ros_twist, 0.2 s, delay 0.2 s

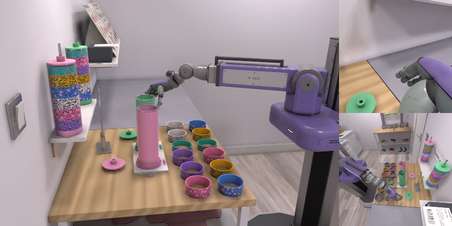R 667 -251 159, 47 26 -84, 58 -81 8, 93, tips 15 -7 122, 21 101 120, 4 102 123, -13 103 119, -28 100 99. Base. Camera 769 1141 611, -13 -93 -34, -99 14 0

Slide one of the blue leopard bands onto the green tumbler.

twist: {linear: {x: 0.017, y: -0.130, z: -0.128}, angular: {x: 0.30, y: -0.32, z: -0.37}}
gripper: {position: 0.093}
thumb: {thumb_x: 0.000, thumb_y: 0.000, thumb_z: 0.000}
index: {index_x: 0.000, index_y: 0.000, index_z: 0.000}
middle: {middle_x: 0.000, middle_y: 0.000, middle_z: 0.000}
ring: {ring_x: 0.000, ring_y: 0.000, ring_z: 0.000}
little: {little_x: 0.000, little_y: 0.000, little_z: 0.000}
cmd_vel: {linear: {x: 0.000, y: 0.000}, angular: {z: 0.00}}
